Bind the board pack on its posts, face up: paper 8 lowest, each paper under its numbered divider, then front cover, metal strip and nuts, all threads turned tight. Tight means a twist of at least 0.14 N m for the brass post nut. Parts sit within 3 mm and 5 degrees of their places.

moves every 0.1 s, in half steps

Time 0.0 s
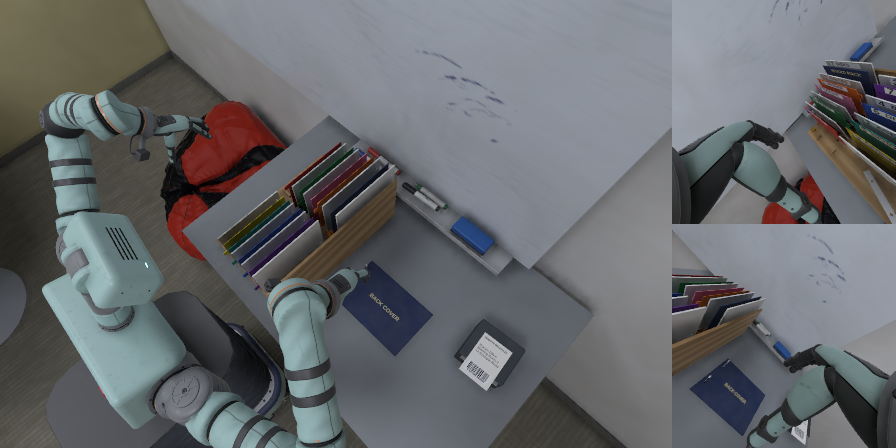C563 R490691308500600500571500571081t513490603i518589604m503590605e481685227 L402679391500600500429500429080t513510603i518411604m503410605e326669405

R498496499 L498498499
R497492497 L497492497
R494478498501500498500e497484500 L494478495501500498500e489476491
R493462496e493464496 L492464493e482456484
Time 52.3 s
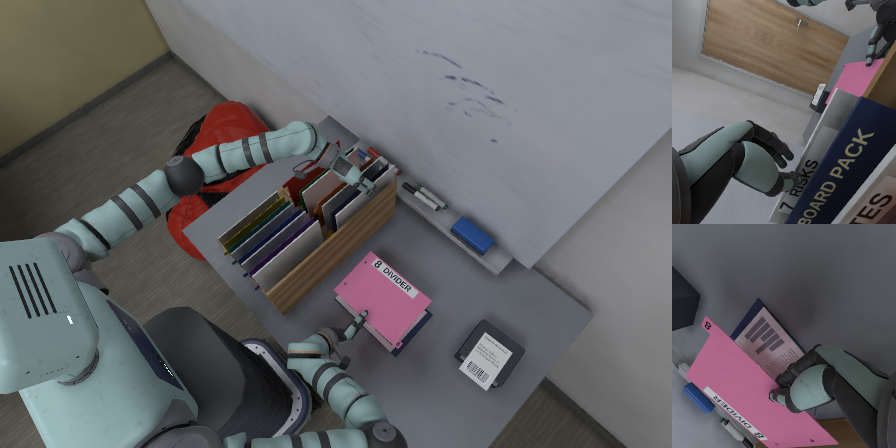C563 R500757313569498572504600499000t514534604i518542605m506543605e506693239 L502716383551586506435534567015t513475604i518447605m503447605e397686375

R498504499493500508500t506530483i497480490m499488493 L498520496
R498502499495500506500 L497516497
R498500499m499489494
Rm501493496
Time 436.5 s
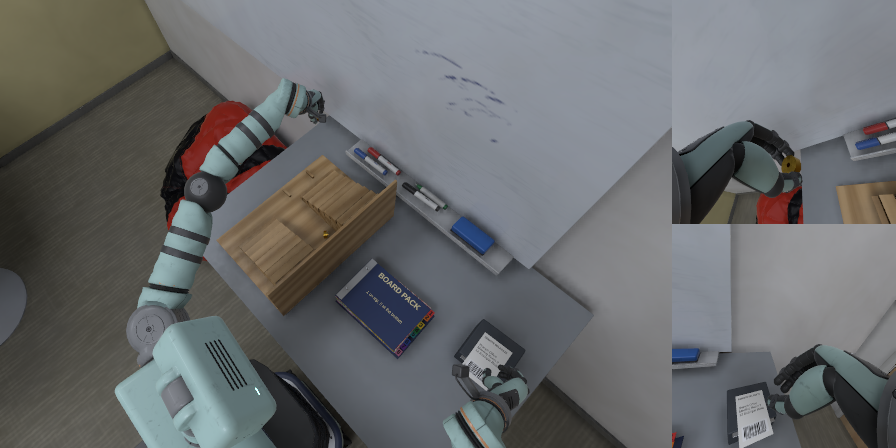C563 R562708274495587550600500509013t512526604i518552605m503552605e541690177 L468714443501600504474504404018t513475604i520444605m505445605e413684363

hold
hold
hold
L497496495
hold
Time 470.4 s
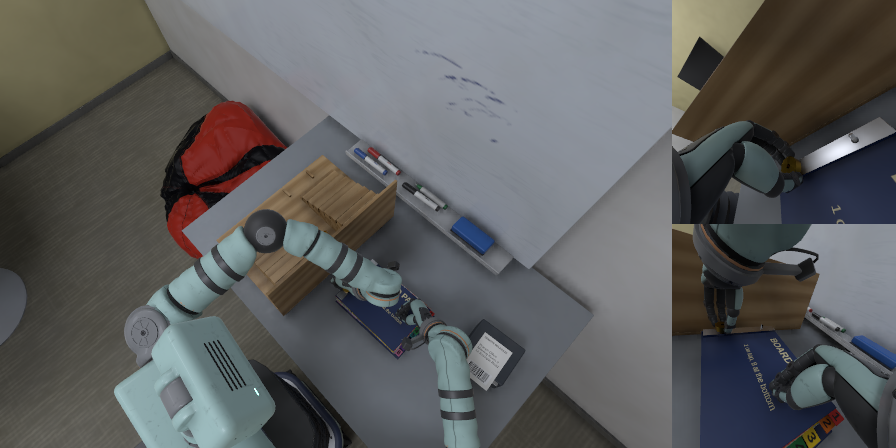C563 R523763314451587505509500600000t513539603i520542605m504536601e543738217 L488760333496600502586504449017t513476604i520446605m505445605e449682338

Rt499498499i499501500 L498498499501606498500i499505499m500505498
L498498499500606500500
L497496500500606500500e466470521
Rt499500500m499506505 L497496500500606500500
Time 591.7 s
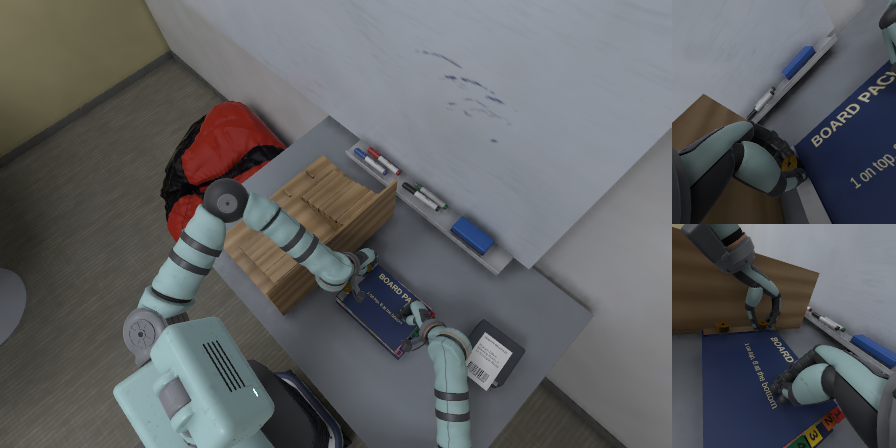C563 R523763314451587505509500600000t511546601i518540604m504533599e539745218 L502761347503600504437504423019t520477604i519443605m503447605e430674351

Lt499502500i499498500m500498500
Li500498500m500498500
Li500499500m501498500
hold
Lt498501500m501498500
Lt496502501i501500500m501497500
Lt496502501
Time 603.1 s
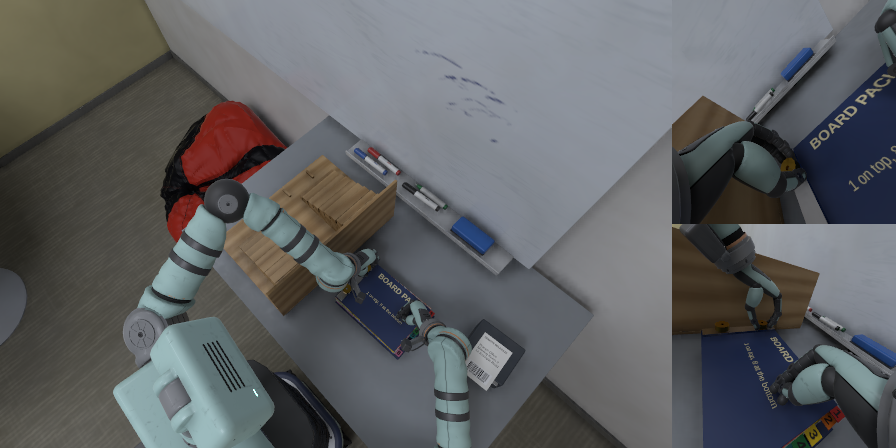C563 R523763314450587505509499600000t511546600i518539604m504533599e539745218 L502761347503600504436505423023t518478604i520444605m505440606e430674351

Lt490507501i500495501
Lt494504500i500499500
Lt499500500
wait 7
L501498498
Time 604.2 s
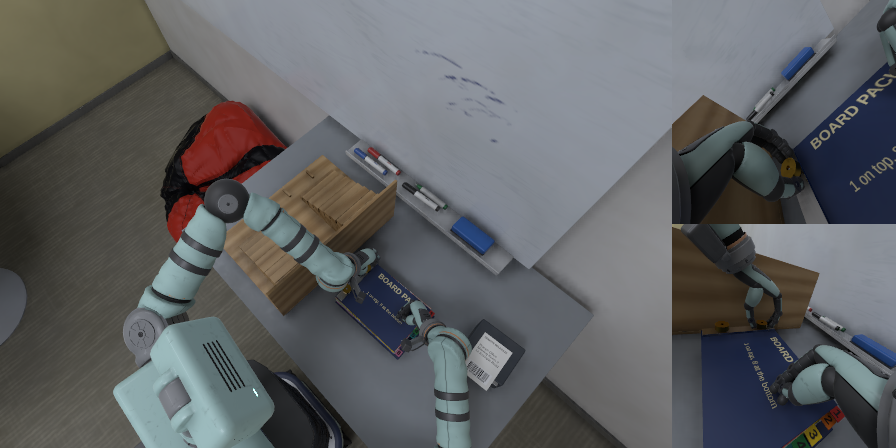C563 R523763314450587505509499600000t511546600i518539604m504533599e539745218 L502761347503600504436505423027t512481604i520441605m505441605e430674351

hold
hold
R498512499 L497498500500458500500
R498514499 L496498502500414500500
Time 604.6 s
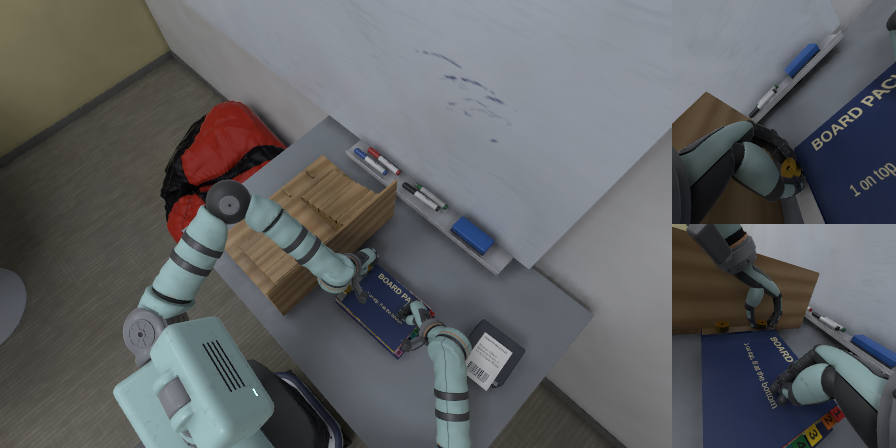C563 R523763314451587505509500600000t511546600i518539604m504533599e539745218 L502761347502600504447505415027t512481604i520441605m505441605e433674349

R500516497 L496500499500400500500
L496500499500406500500t501498500i500502500m500502500
R498516499 L496500499500442500500t501492500i500507500m500508500
Lt501495500i500504500m500504500
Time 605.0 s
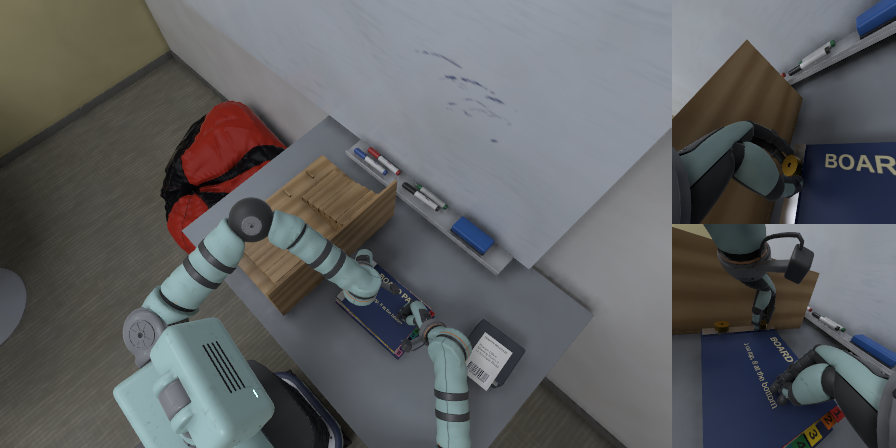C563 R523763314450587505509499600000t511546600i518539604m504533599e539745218 L501761347500600504507504400022t513479604i520443605m505443605e444676341

Lt501492498i499503499m500503498
Lt502482494i498508497m500506496
Lt503472488i498514495m499511494
Li498514495
Lt503470486i498516494m499513495
Lt503470486i497517494
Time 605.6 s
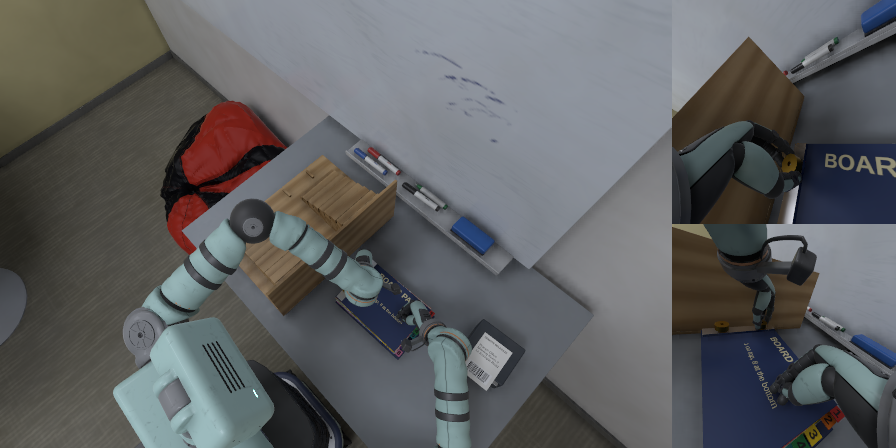C563 R523763314450587505509499600000t511546600i518539604m504533599e539745218 L501761346500600504507504400016t513474604i521445605m504447604e444677341

hold
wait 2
L500498503500522500500
L500498503500544500500
L500498503500552500500
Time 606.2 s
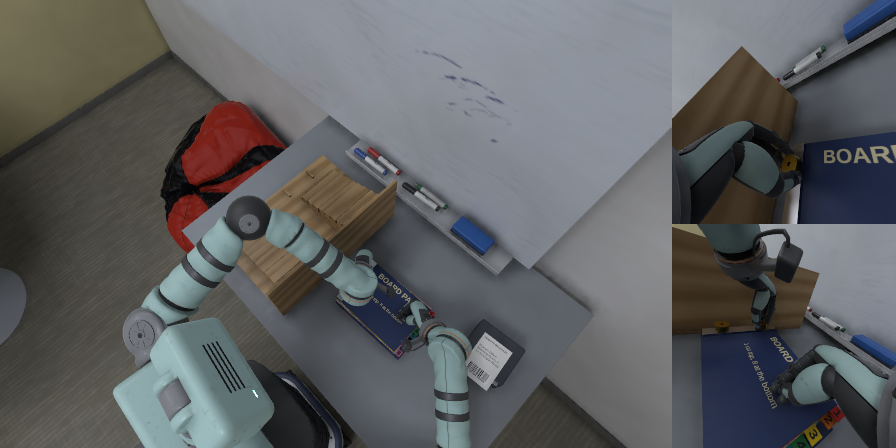C563 R523763314450587505509499600000t511546600i518539604m504533599e539745218 L501761346501600504491504400015t513475604i520445605m504448604e442675343

L500498503500552500500
L504496501500552500500
L504496501500550500500t503470485i498519493m501508496
L503496500500532500500
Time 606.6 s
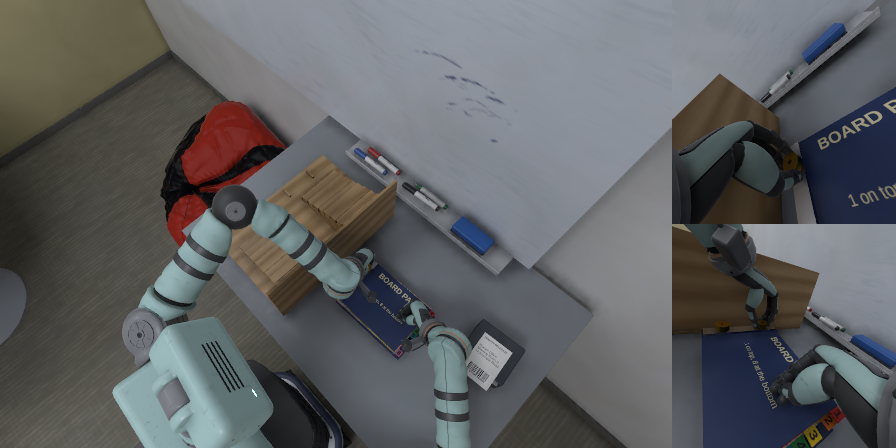C563 R523763314451587505509499600000t511546600i518539604m504533599e539745218 L501761347502600504455505411014t516473603i520443605m504451603e434674348

L504496498
L505496497500504500500t498471486i497521492
hold
L500498500500500500500
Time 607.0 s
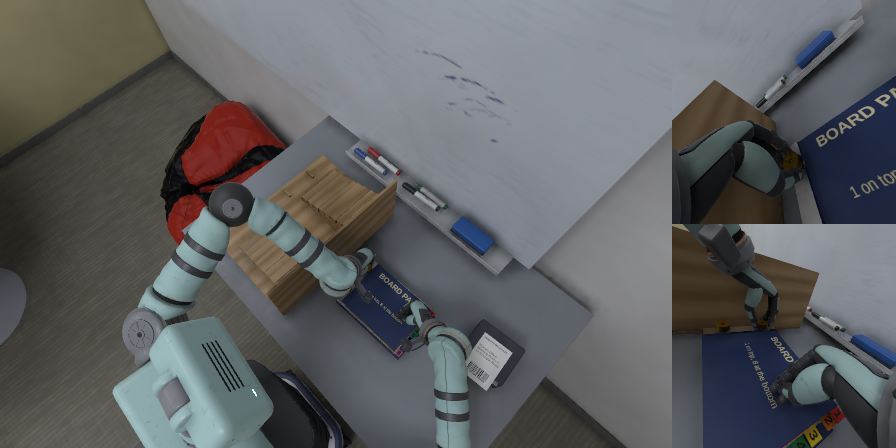C563 R523763314451587505509499600000t511546600i518539604m504533599e539745218 L501761347502600504451505413014t516473603i519443605m504451603e433674349

hold
hold
Lt505472487i497525491m500508497
Lt510479489i498520493m500509496
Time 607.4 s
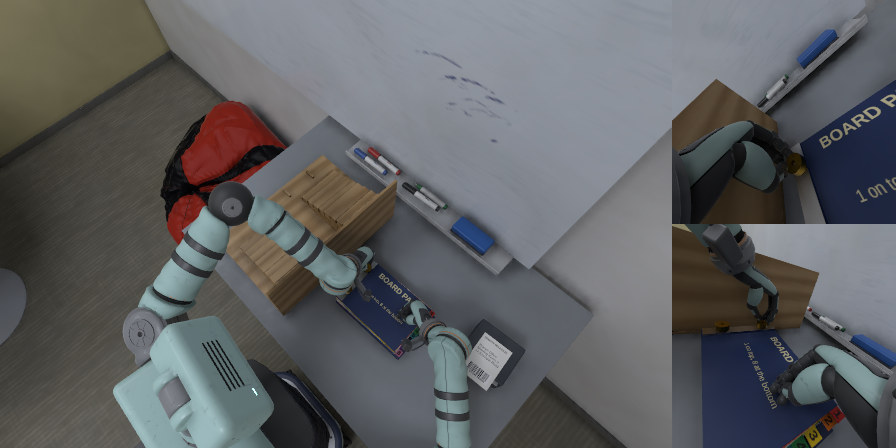C563 R523763314451587505509499600000t511546600i518539604m504532599e539745218 L500761348502600504452505413000t506457597i519447605m505454601e433673349

L502500491t509485492i498518493
Li497519493m499511496
Li497518494m498511496
L505498488t508493495i498515495m499507497
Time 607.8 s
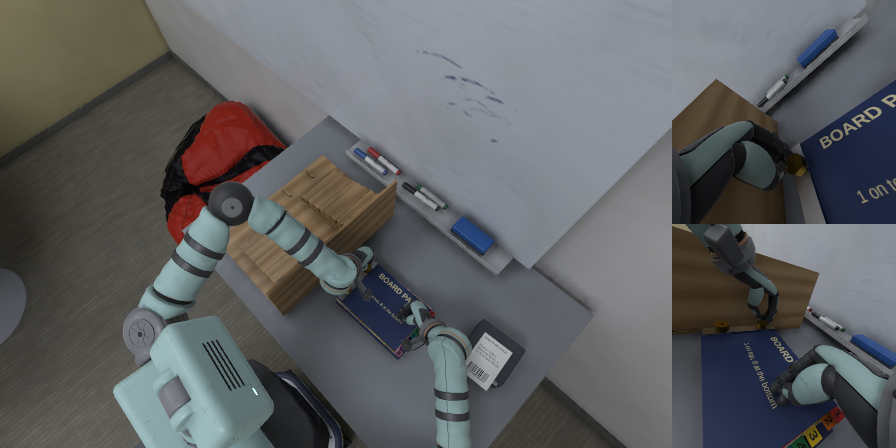C563 R523763314451587505509499600000t511546600i518539604m504532598e539745218 L501761348502600504452505413000t506456597i520448606m504452604e433673349

L505498488498504499500t506510502i500504498m500497500
L506498487498506499500t505524505i500495499m501488502
Lt504526506i500493500m500487503
L505498488t506528507i500493500m500490502
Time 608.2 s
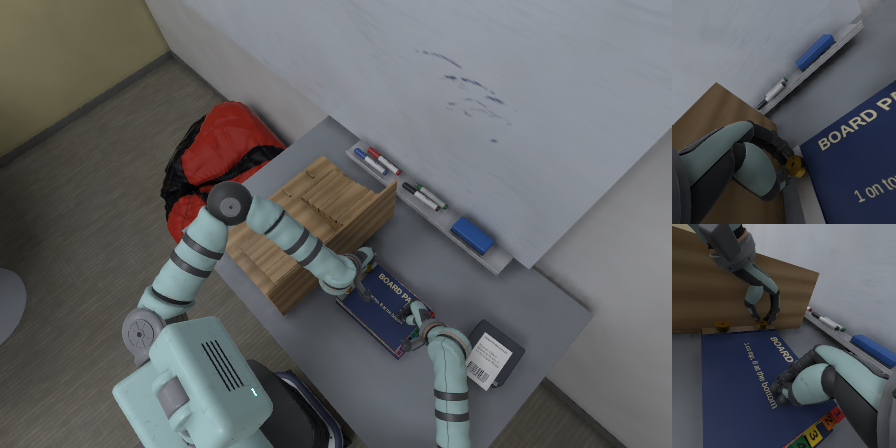C563 R523763314451587505509499600000t511547600i518539604m504533599e539745218 L501760347503600504450505414016t506471600i520442605m505441606e433673349

Lt510525506i500495500m500496500
Lt508512503i500498500m500500499
Lt503500501i500501500
Lt499494500
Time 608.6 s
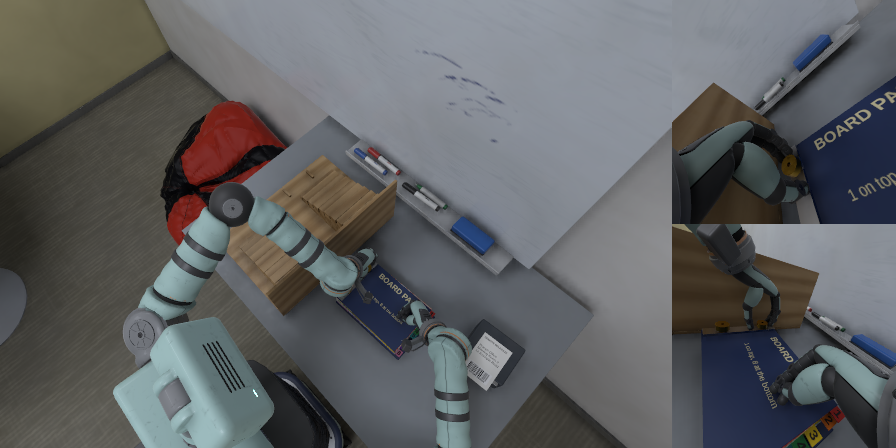C563 R523763314451587505509499600000t511547600i518539604m504533598e539745218 L502761346502600504450505414035t515488604i520439605m505440606e433674349

hold
Lt499496500
Lm500501499
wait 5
L499500502
hold
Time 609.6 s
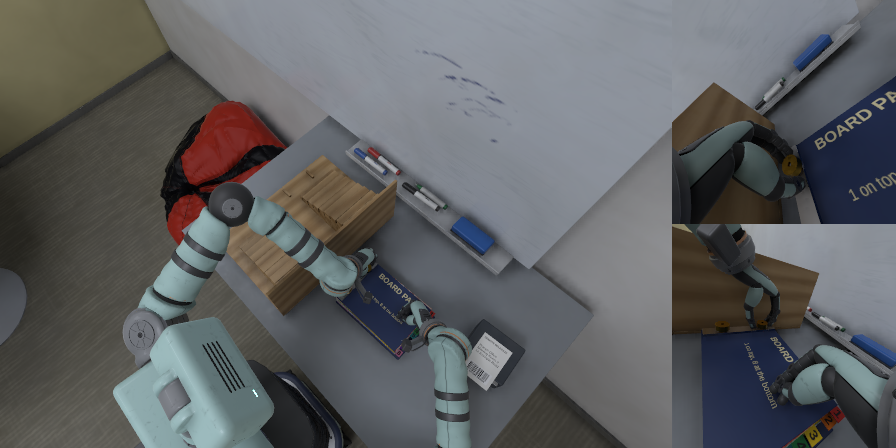C563 R523763314451587505509499600000t511547600i518539604m504533598e539745218 L501761347503600504450505414028t513481604i520441605m505441605e433674349

L499500502
hold
hold
L500490500t500502500i500497500m500497500
L500480500500498500500t500503500i500496500m500496500
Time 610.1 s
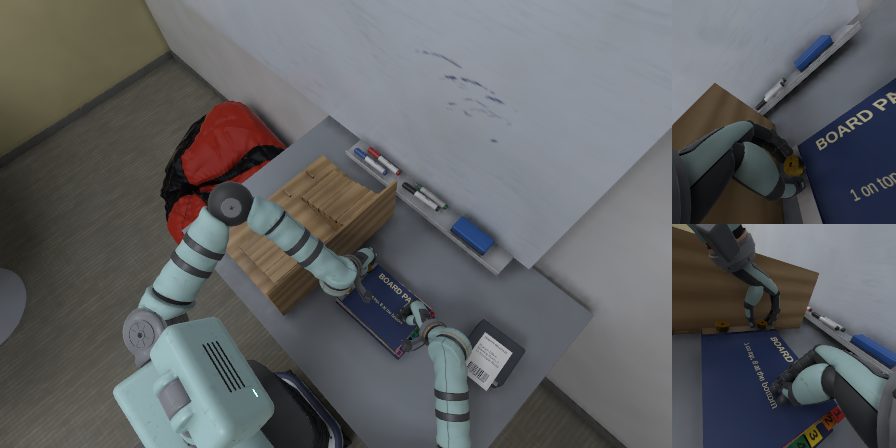C563 R523763314451587505509499600000t511547600i518539604m504533598e539745218 L501759347503600504450505414030t513482604i520439605m505439605e433673349

L495476496500494500500
L489474491500488500500
L482482481500476500500
L474492472500466500500
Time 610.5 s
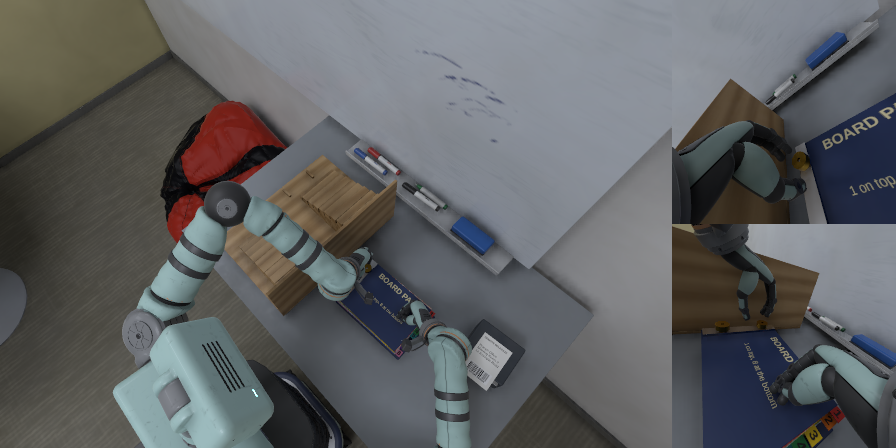C563 R523763314451587505509499600000t511547600i518539604m504533598e539745218 L498755344502600504462505407034t513484604i520437605m505437605e433669347

L471498467499460502500
L471496467500458503500
L471496467502460501500
L470500468500462500500
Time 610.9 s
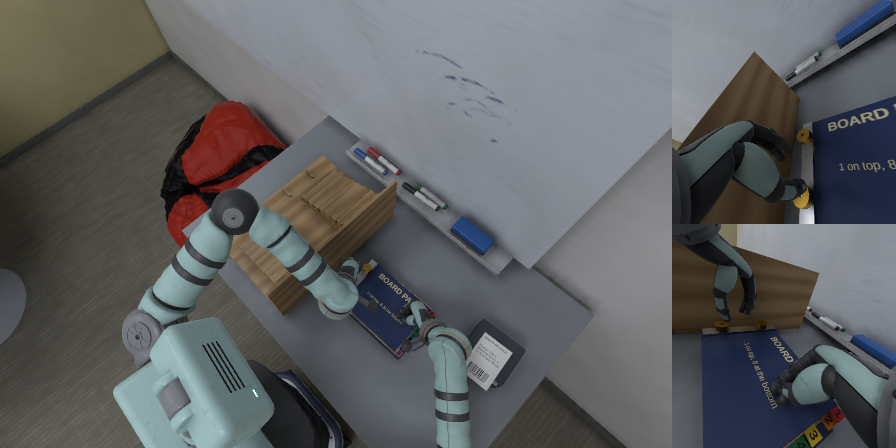C563 R523763314451587505509499600000t511547600i518539604m504533598e539745218 L491755336501600505492505400034t513484604i520437605m505437605e438667341

L476504473499466502500
L480510480499474502500t500498500i500502500m500502500
L489518488500486500500t500497500i500501500m500501500
L495524496500494500500t501486498i499507499m500506499
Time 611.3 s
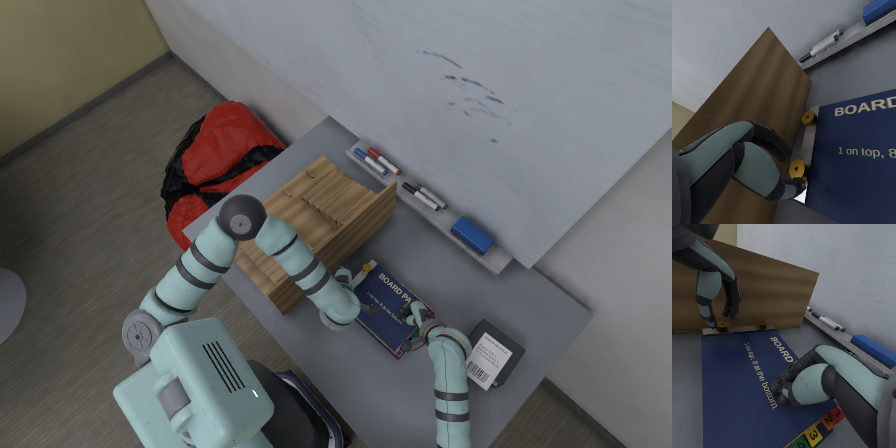C563 R523763314451587505509499600000t511547600i518539604m504533598e539745218 L488758332500600505509505401031t513482604i520438605m505438605e441669339

L499520502t500498500i500503500m500503500
L500512503t500490498i500506499m500505499
L500506503t501481494i499509498m500509497
L499502502t499503501i500499501m500499501
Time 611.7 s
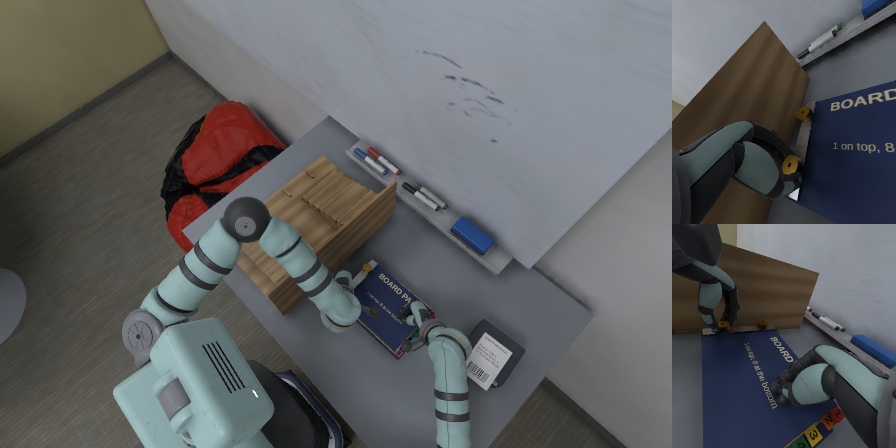C563 R523763314451587505509499600000t511547600i518539604m504533598e539745218 L488761332500600505509505401019t513476603i520444604m505444603e443671339

Lt499506501
Lt500507501i501497501m500495502
hold
Lt500501500m500499500
Lt500493500i500506500m500506500
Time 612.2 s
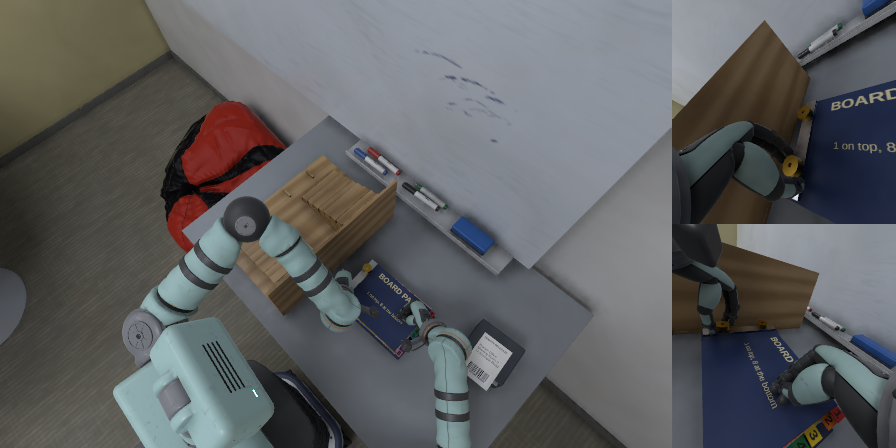C563 R523763314451587505509499600000t511547600i518539604m504533598e539745218 L488761332500600505509505401029t513482604i520441606m505440605e443671339

Lt500488500m500511500
L500498500i500507500m500508500
Lt500501500i500502500m500506500
Lt501492497i499506498m500504498
Lt502478492i498513496m500510495
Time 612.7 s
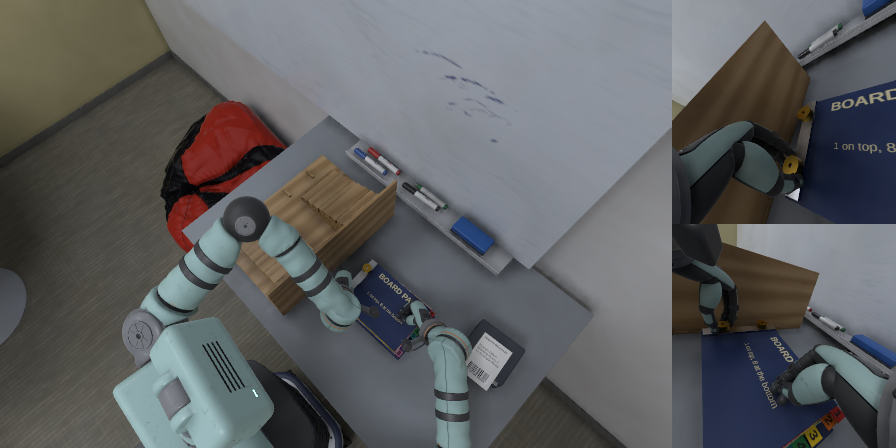C563 R523763314451587505509499600000t511547600i518539604m504533598e539745218 L488761332500600505509505401017t513477605i521446606m505448606e443671339

L500500500t504466485i497518493m499515491
Lt504464483i496519493m499516491
Li496519492m499516491
hold
Li497520492
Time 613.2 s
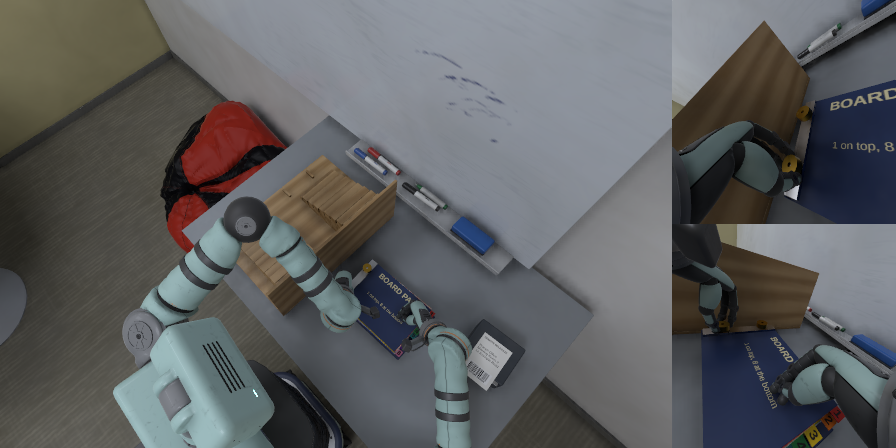C563 R523763314450587505509499600000t511547600i518539604m504533598e539745218 L488761332500600504509504401013t512475604i520446606m500452603e443671339

Lt505466483m504511495
Li497522491
hold
hold
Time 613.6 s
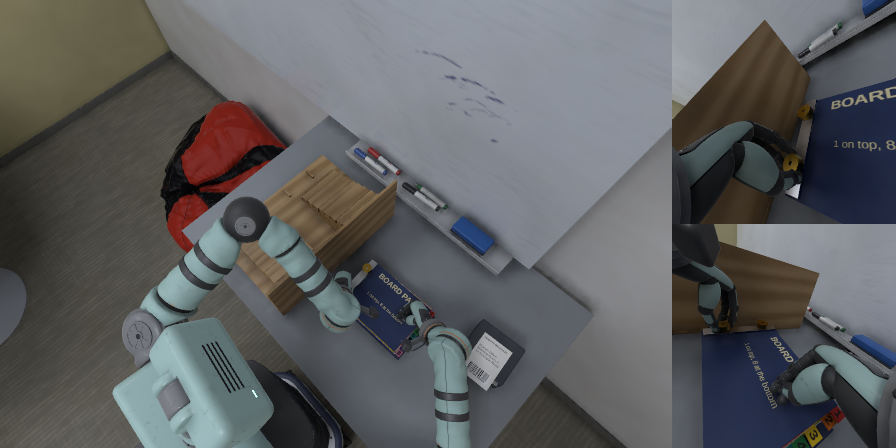C563 R523763314451587505509499600000t511547600i518539604m504533598e539745218 L487761332500600505509505401013t514475604i524446606m504451605e443671339

Lt501468485i493519492m500511494
Lt501471487m500510495
Lt500473488i492517493m501508495
Lt501474489m501508496
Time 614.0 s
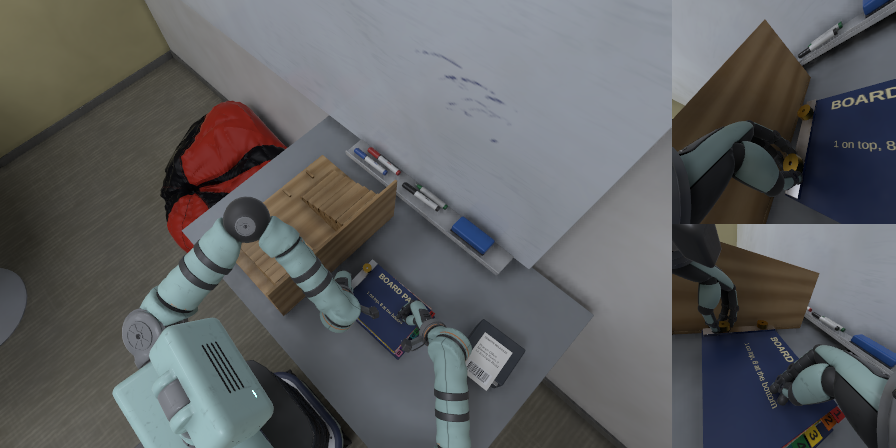C563 R523763314451587505509499600000t511547600i518539604m504533598e539745218 L487761332500600504509504401014t514475604i522445606m504451604e443672339

hold
Lt501472488
hold
Lt501471487i496520492m501510495
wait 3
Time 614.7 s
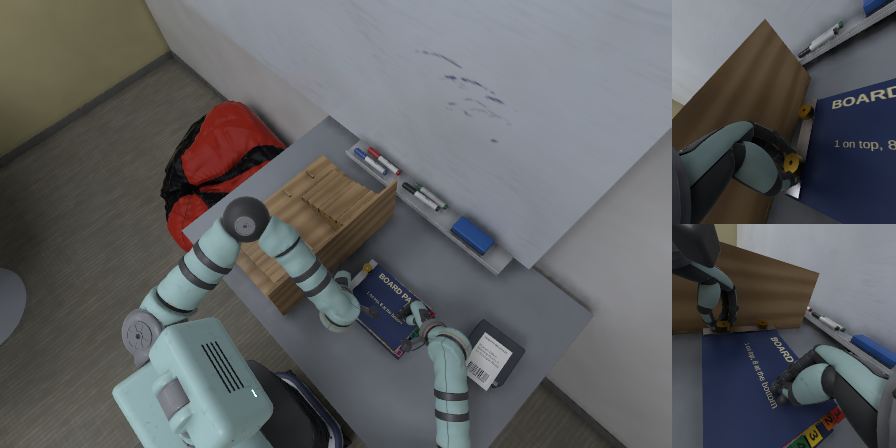C563 R523763314451587505509499600000t511547600i518539604m504533598e539745218 L487761332500600504509505401011t507472603i522446606m505451604e443672339

hold
Lt509474489i495520492m500508496
hold
Lt511480491i496518494m499510495
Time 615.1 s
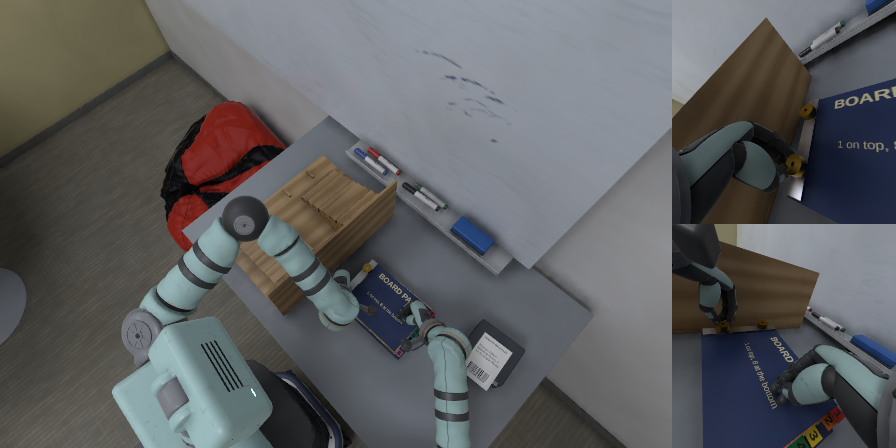C563 R523763314451587505509499600000t511547600i518539604m504533598e539745218 L487761333500600505510505401000t506458598i521448605m506454603e443672339

Lt509490496i497515495m499508496
Lt509494499i497514496m499507497
Lt509496499i497513496m499507497
Lt508499501i497511497m499506498
Lt508502502i498509497m499505498
Lt508505503i499508497m500503498
Lt508508504i499506498m500502499
Lt508509504m500502499
L508500494500514500500i499505498m500502499
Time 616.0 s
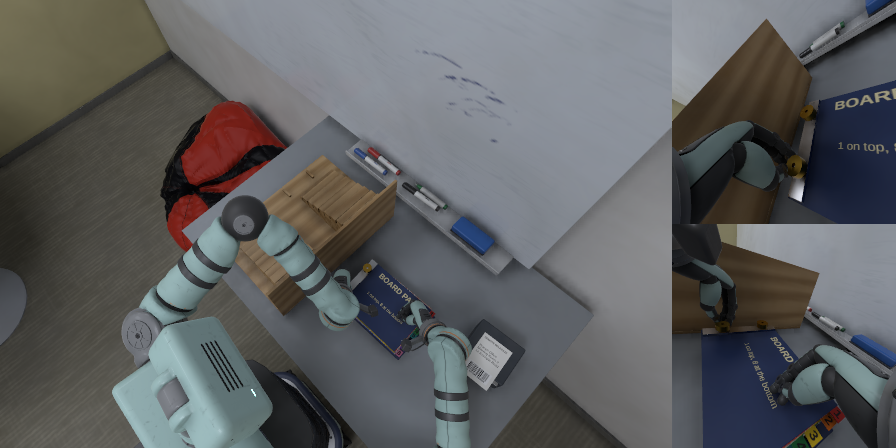C563 R523763314451587505509499600000t511547600i518539604m504533598e539745218 L487760333500600505510505401000t505458599i521448606m506451605e442671339

L508500494500534500500i499506499
L507502495500548500500t508507504i499507498m500503498
L507502495498554499500t508505504i499508498m500503499
L508502494498556499500t509505503
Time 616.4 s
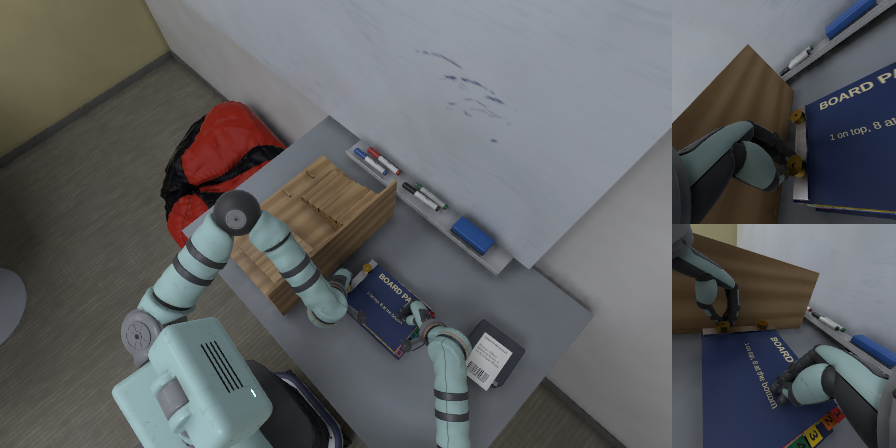C563 R523763314451587505509499600000t511547600i518539604m504533598e539745218 L487760333501600505478505402000t504460600i521447607m506452605e438669342

L508504494500556500500
L508504494500544500500t509505503i498508498m500502499
Lt509505503i498507498m500501500
hold
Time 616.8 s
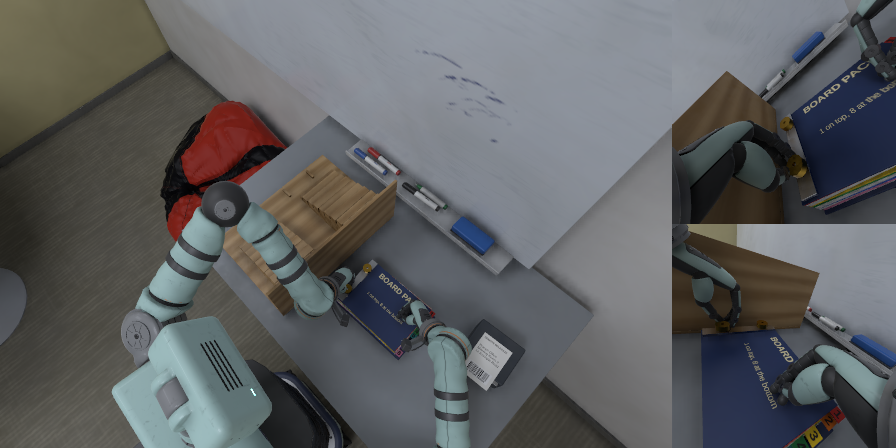C563 R523763314451587505509499600000t511547600i518539604m504532598e539745218 L487760333502600504452505413000t505462600i520447606m505453605e433667345

Lt508506503
Lt508507503i500506498m500500499
L506504487499504502500t507508503i500505498m500499499
L510506482t506512504i500500499m500495500
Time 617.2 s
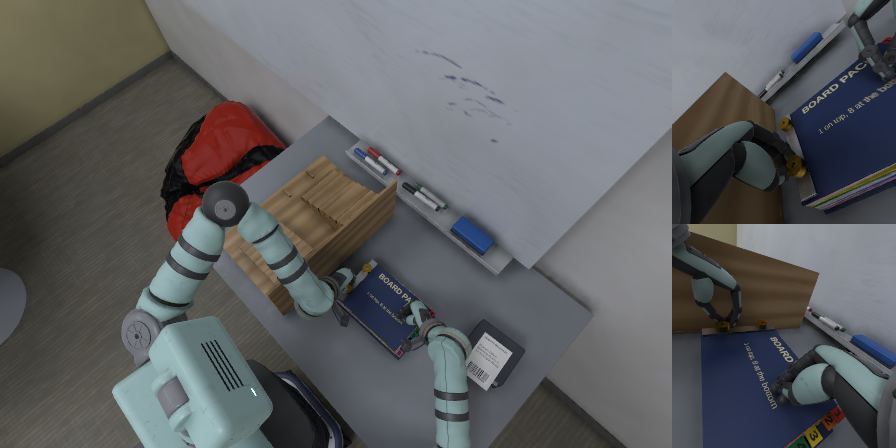C563 R523763314451587505509499600000t511547600i518539604m504532598e539745218 L487760333502600504451505413000t504461600i521447606m506452605e433667345

L510506482497504500500t507517504i500496499m500491500
Lt507519505i500495499m500492500
Lt510521505i499495499m500494499
L505510494t512522506i499497500m500496500
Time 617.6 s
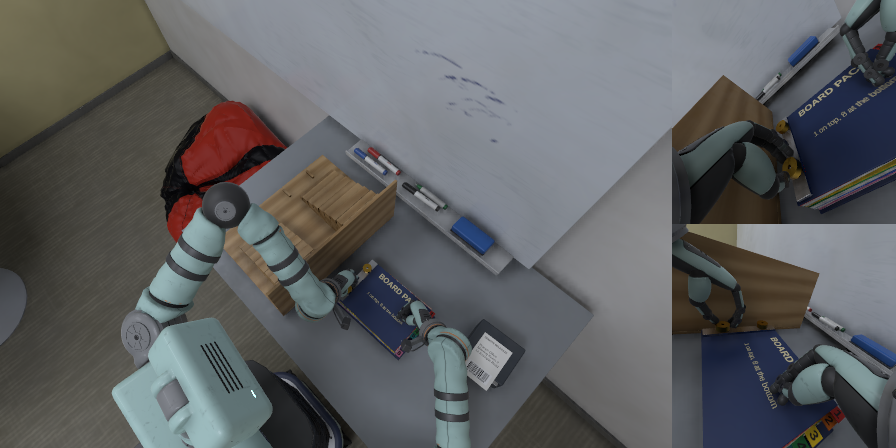C563 R523763314451587505509499600000t511547600i518539604m504532598e539745218 L489759331502600503450504414015t502468600i520441605m506440605e434667345

Lt515523505
Lt517518503m500501500
Lt507504501i500501500
Lt502499500
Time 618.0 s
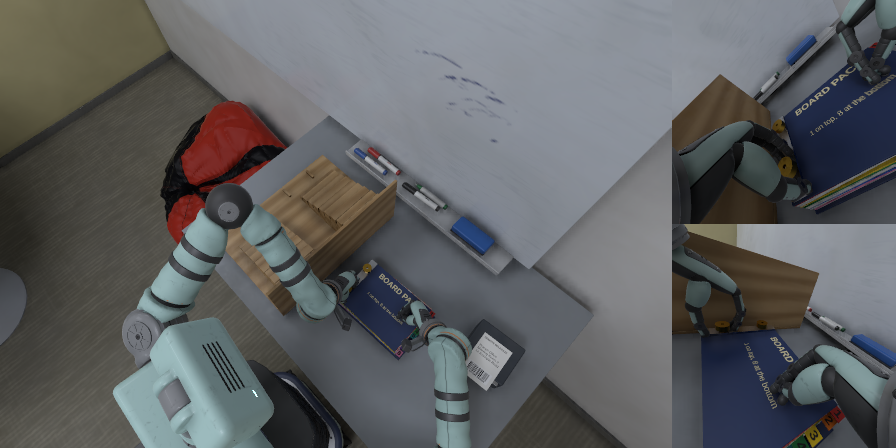C563 R523763314451587505509499600000t511547600i518539604m504532598e539745218 L489761331502600503449503414035t518488605i520440605m505440605e434668345

Lt497494500
Lt496494499
Lt496495500
L497498503500488500500t498494499i500503500m500503500
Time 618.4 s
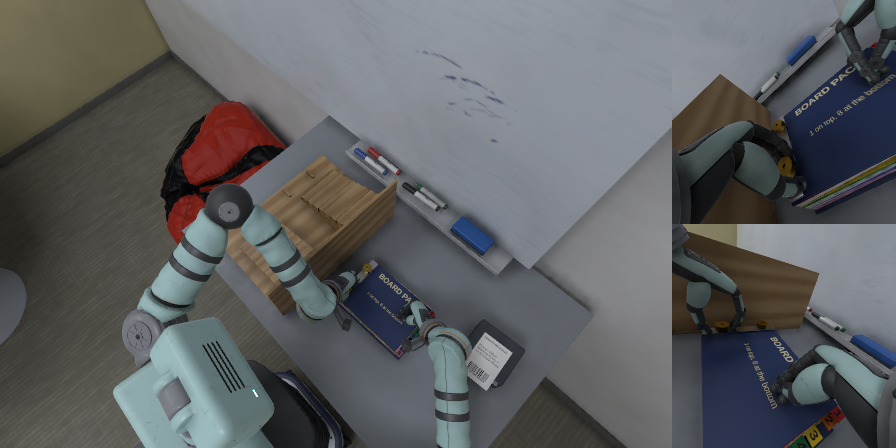C563 R523763314451587505509499600000t511547600i518539604m504532598e539745218 L489761331502600503449504414029t515483605i520441605m505440605e434668345

L495496506501464498500t499491498i500505499m500505499
L495494509501438498500t497498500i500499500m500501500
L498498506500416500500
L499500502502426501500
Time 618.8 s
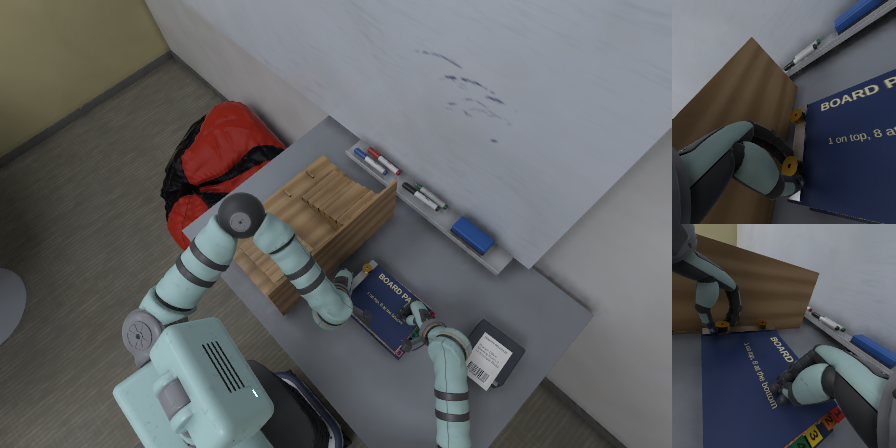C563 R523763314451587505509499600000t511547600i518539604m504532598e539745218 L488761332501600504499504400026t513480605i520441605m506442605e441670340

L498500499502464501500t499501500m500499500
hold
hold
hold
Lt501500500
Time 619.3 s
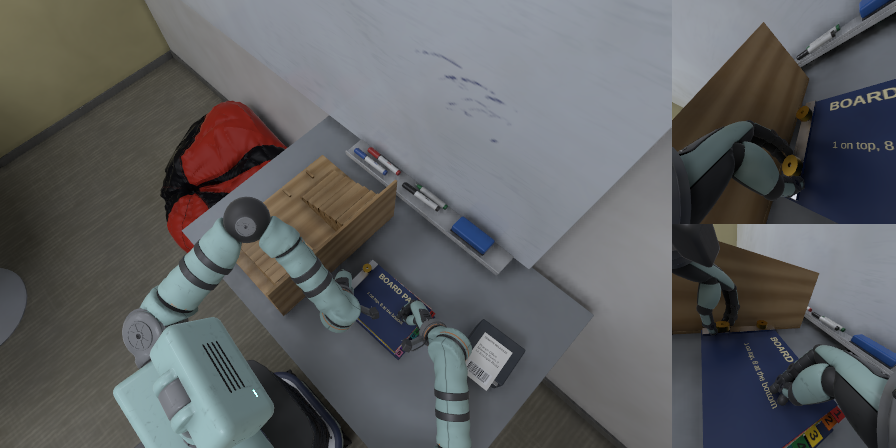C563 R523763314451587505509499600000t511547600i518539604m504532598e539745218 L488761332500600505508505400027t513481605i520441605m506441605e443671339

hold
L502498501
hold
Lt500494500i500505500m500505500
L500500500t500489500i500511500m500510500
Lt500491498i500504499m500504499
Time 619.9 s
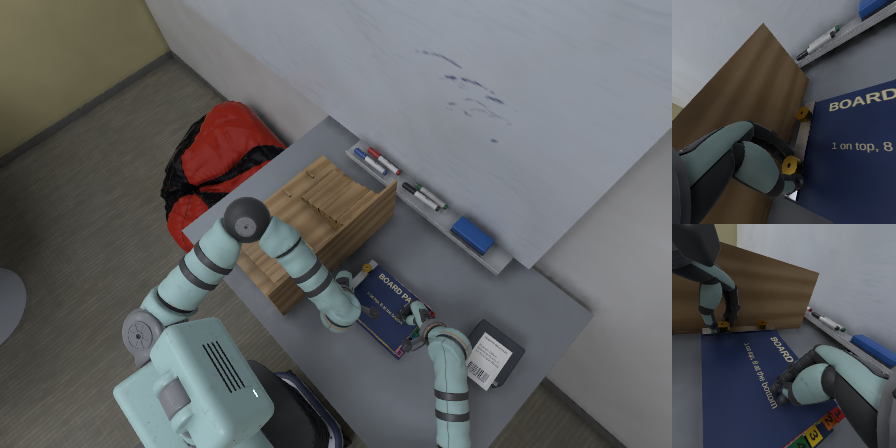C563 R523763314451587505509499600000t511547600i518539604m504532598e539745218 L488761332500600505508505400022t513478605i520443605m506444605e443671339

Lt502481493i499508497m499507496
Lt504469485i498513494m499513493
L502498501t504468484i498516494m499514493
Lt504468484i497517494m499516493
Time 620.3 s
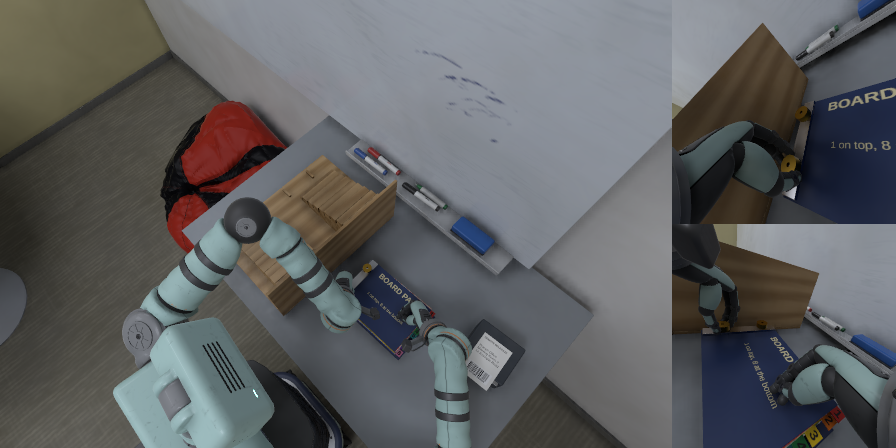C563 R523763314451587505509499600000t511547600i518539604m504532598e539745218 L488761332500600505508505400016t513474604i521445605m505446604e443671338

hold
hold
Lm501515493
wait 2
L499498502500522500500
L500498503500544500500
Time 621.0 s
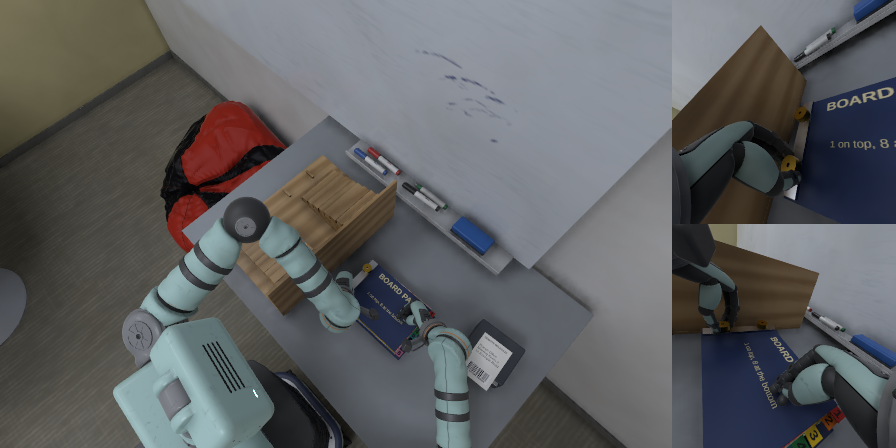C563 R523763314450587505509499600000t511547600i518539604m504532598e539745218 L488761332500600505501505400016t514474604i519445605m504446604e442671339

L500498503500550500500
L502498501500552500500t500468484i498518493
L503498500500552500500
L503498500500550500500t496468484m500512494
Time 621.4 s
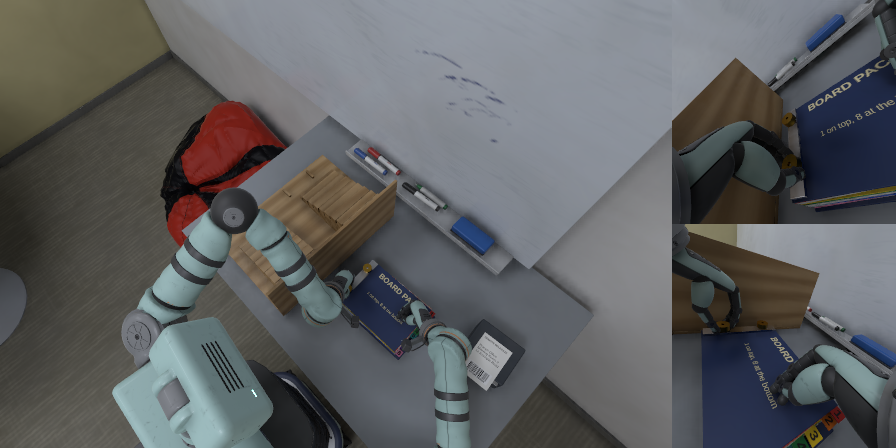C563 R523763314451587505509499600000t511547600i518539604m504532598e539745218 L488761332502600505464505407015t519474604i518444605m504449604e437668343

L504498498500532500500
hold
Lt493469484
hold
L500498500500500500500t492469484i499520492
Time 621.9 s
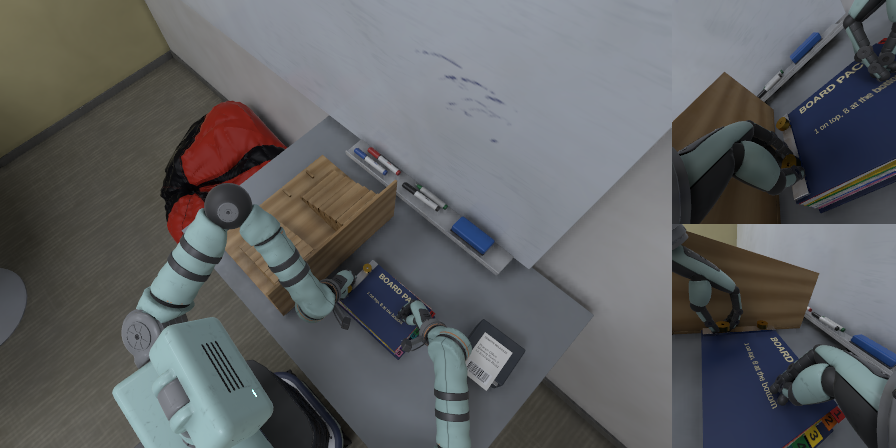C563 R523763314451587505509499600000t511547600i518539604m504532598e539745218 L488761332502600504452505413014t519473604i518444605m503449604e434667344

hold
Lt491470484m502512494
hold
L500498500500500500500t490470484
